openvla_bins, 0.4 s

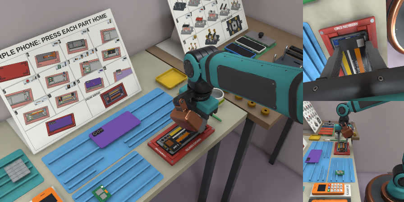R 132 69 924, 0 73 68, 68 50 -53, 46. Camera 702, 0 -73 -68

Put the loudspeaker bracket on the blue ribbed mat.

130 129 125 126 129 125 85
